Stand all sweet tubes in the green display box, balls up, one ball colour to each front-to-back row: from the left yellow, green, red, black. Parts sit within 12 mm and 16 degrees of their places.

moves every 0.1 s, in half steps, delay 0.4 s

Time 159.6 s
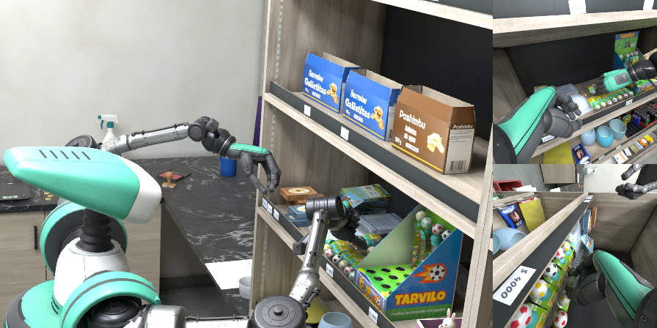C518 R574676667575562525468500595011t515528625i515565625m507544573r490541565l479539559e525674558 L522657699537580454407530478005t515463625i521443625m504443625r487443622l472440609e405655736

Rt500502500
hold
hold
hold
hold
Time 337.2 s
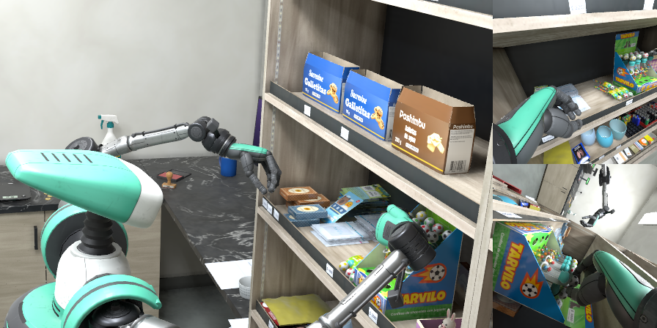C518 R590645603567526570428499569008t515531624i516564625m507545563r490543556l478542551e515675525 L523657699537580454407530478005t515463625i521443625m504443625r487443622l472440609e405656736

Rt500498500i500502500
Rt500498500m500499505r500499502l500500501
Rt500498500m500500506r500498506l501498505
Rm500500506r500499505l502497505
Rm500500503r500499507l501498506
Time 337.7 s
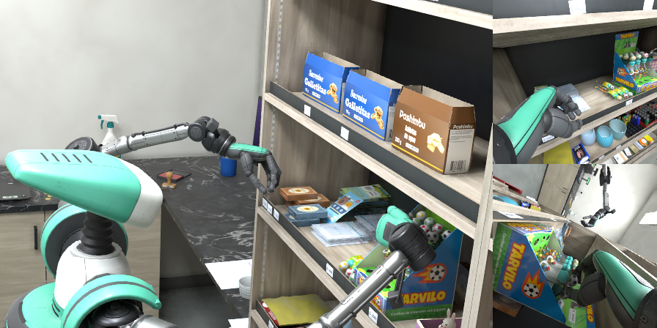C518 R591645603567526570428499569012t515529624i515566626m507545563r490543555l478542550e515675525 L522657699537580454407530478005t515463625i521443625m504443625r487443622l472440609e405656736

R500496500m499500502
R500494500m499500502r500499505l500500503
Rr500500502
Rm500500502r500500502l501500502
Ri499500500m500500502
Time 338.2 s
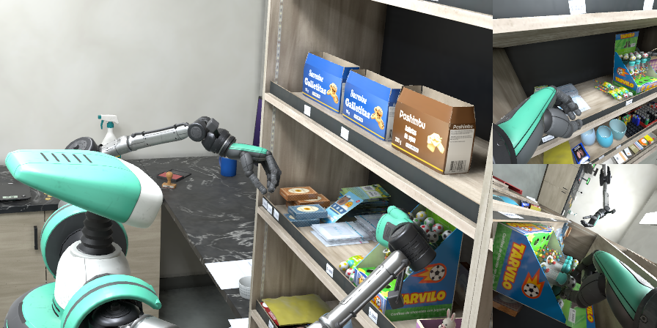C518 R591645603567526570428499569015t515526624i516568626m507545569r490541561l479539556e515675525 L522657699537580454407530478005t515463625i521443625m504443625r487443622l472440609e405656736

Rl500500501
Rm500500502
hold
hold
Rm500499501
hold
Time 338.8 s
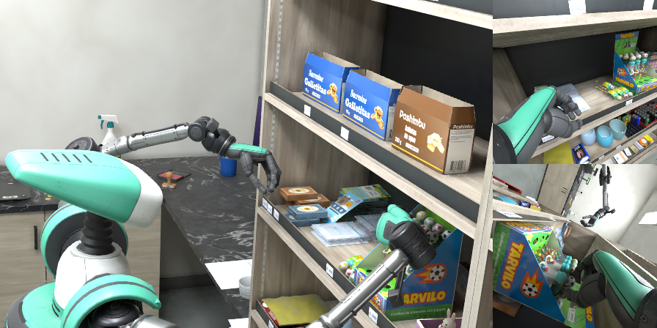C518 R591645603567526570428499569015t515526624i515568626m506544573r490540566l479539560e515675525 L522657699537580454407530478005t515463625i521443625m504443625r487443622l472440609e405656736

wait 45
R493496495
R487492486
R477488480500502500500
R472486478500504500500t500498500i500502500
R467480487500514500500
R465478501500524500500i500501500
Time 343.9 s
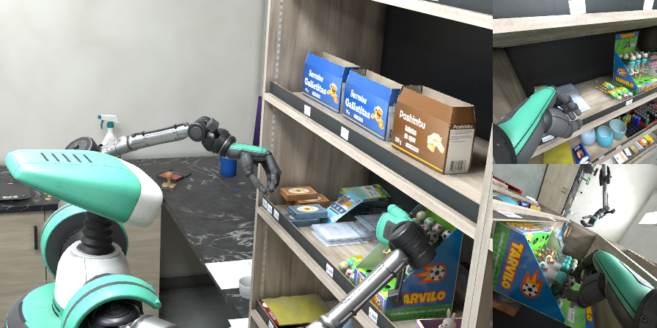C518 R590644603567527570428499569015t515526624i515568626m506543574r490540566l478539560e515675525 L522657699537580454407530478005t515463625i521443625m504443625r487443622l472440609e405656736

R462478518498532501500
R461480534499534503500
R459488558498530505500e486480489
R459498580497526508500e502472508
R458504596496522511500e514468524
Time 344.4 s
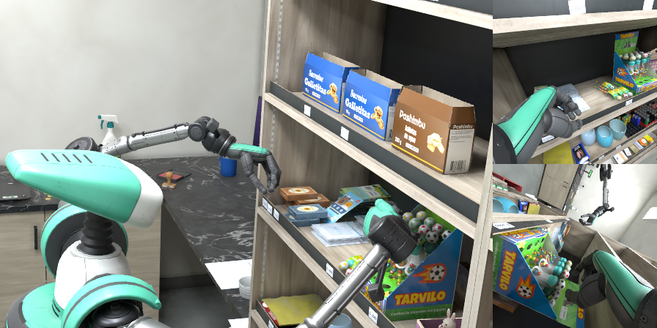C518 R584640599573527563435500576017t514524624i515570626m506543574r490540566l478539560e509675518 L522657699537580454407530478005t515463625i521443625m504443625r487443622l472440609e405656736

R456508606494520512500
R455508609494520512500
R456508606495520513500
R459514595494516516500
R466522581494510519500e520462559
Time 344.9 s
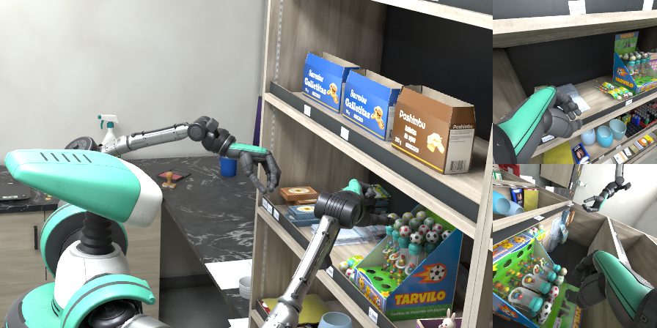C518 R574639614585532542456499590017t514524624i515570626m506543574r490540566l478539560e508670517 L522656699537580454407530478005t515463625i521443625m504443625r487443622l472440609e405656736

R476538556492502524500
R485552534490496529500
R491562522488490535500
R494564519486488536500
R494564519488488535500
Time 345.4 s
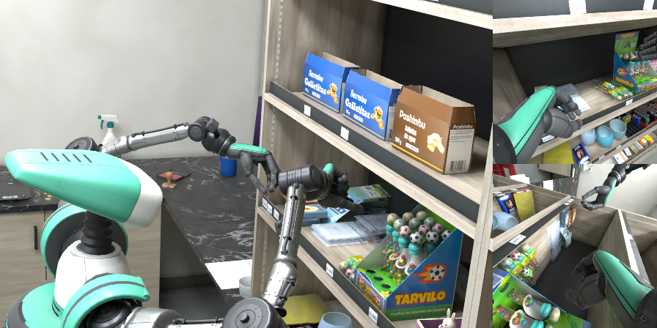C518 R563643639585545527469500595017t514524624i515570626m506543574r490540566l478539560e515660532 L522657699537580454407530478005t515463625i521443625m504443625r487443622l472440609e405656736

R495562518489490532500
R502562517492492524500
R509558514494494516500e508514512
R511548508
R511534504
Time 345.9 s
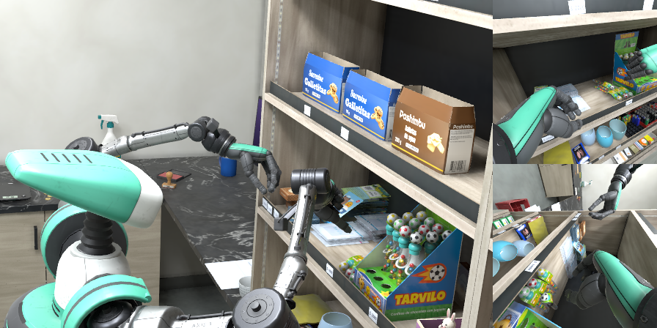C518 R560659645567570526463500593017t514524624i515570626m506543574r490540566l478539560e519661540 L522657699537580454407530478005t515463625i521443625m504443625r487443622l472440609e405656736

R507518501
R503506501
hold
hold
hold
